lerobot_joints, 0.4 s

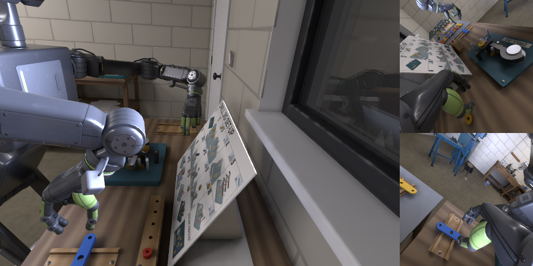R joints 109 42 -122 77 -63 112 14, 445 -339 123, -1 0 -100, -97 -26 2, 37, tips 15 21 125, 24 73 125, 7 73 125, -10 40 66, -21 39 59. L joints 81 47 -80 77 115 -72 -61, 534 210 94, -1 1 -100, -8 100 1, 32, tips 14 -23 124, 24 -71 126, 6 -70 125, -9 -40 65, -21 -39 60. Torso joints 422. Base. Camera 722 -600 478, -15 89 -43, 98 19 6
{"right_j1.pos": 108.5, "right_j2.pos": 42.2, "right_j3.pos": -121.5, "right_j4.pos": 77.1, "right_j5.pos": -62.9, "right_j6.pos": 111.6, "right_j7.pos": 14.3, "right_grip.pos": 38, "right_thumb_x.pos": 14.9, "right_thumb_y.pos": 20.8, "right_thumb_z.pos": 124.6, "right_index_x.pos": 24.2, "right_index_y.pos": 72.7, "right_index_z.pos": 125.4, "right_middle_x.pos": 6.6, "right_middle_y.pos": 72.5, "right_middle_z.pos": 125.2, "right_ring_x.pos": -9.8, "right_ring_y.pos": 40.0, "right_ring_z.pos": 65.9, "right_little_x.pos": -21.3, "right_little_y.pos": 39.0, "right_little_z.pos": 59.4, "left_j1.pos": 81.1, "left_j2.pos": 46.8, "left_j3.pos": -80.2, "left_j4.pos": 76.7, "left_j5.pos": 114.6, "left_j6.pos": -72.5, "left_j7.pos": -60.6, "left_grip.pos": 34, "left_thumb_x.pos": 14.4, "left_thumb_y.pos": -22.9, "left_thumb_z.pos": 123.9, "left_index_x.pos": 23.8, "left_index_y.pos": -70.7, "left_index_z.pos": 125.7, "left_middle_x.pos": 6.1, "left_middle_y.pos": -70.2, "left_middle_z.pos": 124.9, "left_ring_x.pos": -9.5, "left_ring_y.pos": -40.4, "left_ring_z.pos": 65.4, "left_little_x.pos": -21.2, "left_little_y.pos": -39.1, "left_little_z.pos": 59.8, "t1.pos": 422.4, "forward.pos": 0.0, "left.pos": 0.0, "turn_left.pos": 0.0}

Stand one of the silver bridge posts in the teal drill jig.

{"right_j1.pos": 108.7, "right_j2.pos": 42.4, "right_j3.pos": -121.5, "right_j4.pos": 77.4, "right_j5.pos": -62.9, "right_j6.pos": 111.6, "right_j7.pos": 14.6, "right_grip.pos": 39, "right_thumb_x.pos": 14.9, "right_thumb_y.pos": 20.9, "right_thumb_z.pos": 124.6, "right_index_x.pos": 24.1, "right_index_y.pos": 72.7, "right_index_z.pos": 125.4, "right_middle_x.pos": 6.7, "right_middle_y.pos": 72.6, "right_middle_z.pos": 125.2, "right_ring_x.pos": -9.8, "right_ring_y.pos": 39.9, "right_ring_z.pos": 65.8, "right_little_x.pos": -21.0, "right_little_y.pos": 39.0, "right_little_z.pos": 59.4, "left_j1.pos": 81.1, "left_j2.pos": 47.1, "left_j3.pos": -80.2, "left_j4.pos": 77.1, "left_j5.pos": 114.6, "left_j6.pos": -72.3, "left_j7.pos": -60.5, "left_grip.pos": 34, "left_thumb_x.pos": 14.3, "left_thumb_y.pos": -22.3, "left_thumb_z.pos": 123.9, "left_index_x.pos": 23.8, "left_index_y.pos": -70.6, "left_index_z.pos": 125.8, "left_middle_x.pos": 6.1, "left_middle_y.pos": -70.1, "left_middle_z.pos": 124.9, "left_ring_x.pos": -9.5, "left_ring_y.pos": -40.4, "left_ring_z.pos": 65.5, "left_little_x.pos": -21.2, "left_little_y.pos": -39.5, "left_little_z.pos": 59.6, "t1.pos": 422.3, "forward.pos": 7.1, "left.pos": 3.6, "turn_left.pos": -1.5}
